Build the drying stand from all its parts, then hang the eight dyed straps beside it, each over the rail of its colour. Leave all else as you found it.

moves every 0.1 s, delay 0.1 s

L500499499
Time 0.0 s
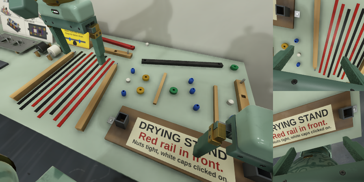C550 R541559259500600501592500461110e611516250 L462548321500600500408500538110e393514305 E524550

R500498499 L500497499
R499492498e499489495 L499492499e499491497
R499485498501500500500e498480490 L499486498501500500500e498483494
R499480498e498474487 L499479497e499476493
R500476498e498472487 L500475498e500473493
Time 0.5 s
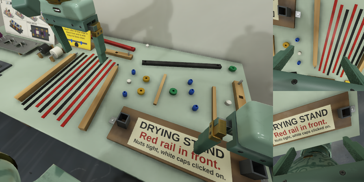C550 R542558262500600502592501461110e612514249 L463548323500600501408500538110e394513306 E524550

R500473499e497472487 L500473500e500473492
R500479499e497478490 L499479499e500479494
R500484500e497481492 L499484499e499482495
R500483500e497480491 L500482500e500480495
R500481499e497479491 L500481500e500479495
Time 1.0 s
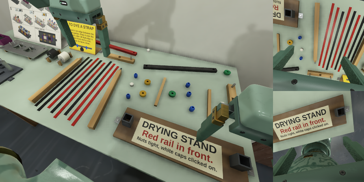C550 R544557267500600501592501461110e613511248 L465546328500600501408500538110e397510307 E524550

R500479499e497477491 L500479499e500477494
R499480500e496477491 L500480499e500477494
R500481500e497478492 L500481500e500478495
R500481500e497478492 L500481500e500478495
R500478499e496476491 L500478500e500475494
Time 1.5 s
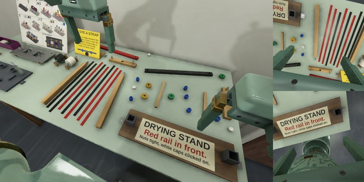C550 R546558272500600501592501461110e614511248 L467547333500600501408500538110e400509310 E524550

R500478499e496475491 L500477500e501475494
R500480500e497478493 L500480500e501478495
R500482501e497479494 L501482500e501479496
R500484501e497479494 L501485500e501479496
R500488500500500500500e498483495 L500489500e500483497
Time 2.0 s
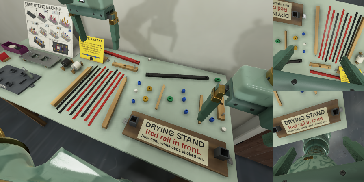C550 R548559278500600501592501461110e615510249 L470549339500600501407500538110e403509312 E524550

R500495500499500500500e499492498 L500495501499500500500e500491498
hold
hold
hold
R500498498 L499498498
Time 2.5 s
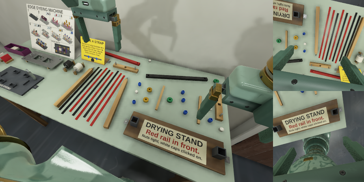C550 R549560279500600500592500461110e615510249 L470550340500600500407500538110e403508313 E524550

hold
L500500500
L501500501501499499500
L502501502501497498500
L503502504501496496500
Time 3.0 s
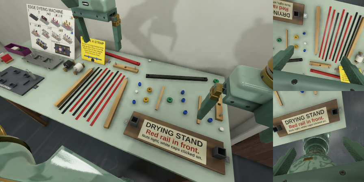C550 R549560279500600500592500461110e615510249 L470550341502600501407501536110e403509313 E524550

L504503506501495495500
L505503509502494494500e496503499
L507503511503492493500e495502498
L508504513504491491500e495506499
L508505517504490490500e493509499
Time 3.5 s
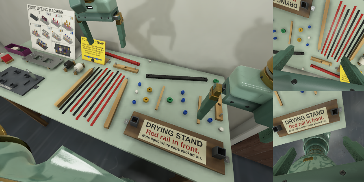C550 R549560279500600500592500461110e615510250 L474553346513599507404511524110e401512313 E524550

L509504520505490488500e492509498
L509503523507489487500e493508498
L509502526508488486500e491509497
L508500529508488485500e490512497
L507498532510489484500e490513497
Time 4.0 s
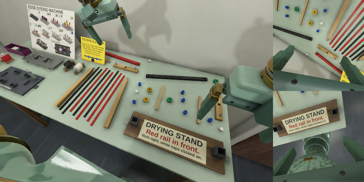C550 R549560279500600500592500461110e615510250 L478554360534591524406533506110e397517312 E524550

L505495536512489482500e488511494
L503492537513490481500
L501489537515491481500
L498485537516491482500
L494481535518493482500e487511491
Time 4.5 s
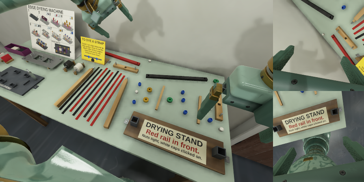C550 R549560279500600500592500461110e615510249 L479550381553567552421561502110e391524309 E524550

L492478532519495481500e486511490
L489475527520497482500e487511490
L486474521522499483500
L485473514523501484500
L485473506523504486500
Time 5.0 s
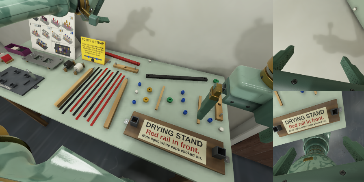C550 R549560279500600500592500461110e615510249 L472537394565522572443577528110e385530303 E524550

L486475497523507488500
L489478489523510490500
L496483482522514494500
L505489476520517499500e498502497
L512500472517520504500e502503501
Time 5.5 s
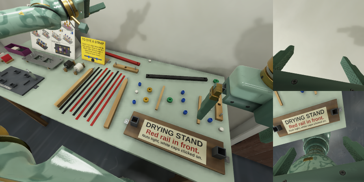C550 R549560279500600500592500461110e615510249 L469527387581486557463563568110e380533298 E524550

L516511470514522508500e504501504
L516520468510523511500
L513530467506524514500
L508539467503524518500
L501546468500523521500
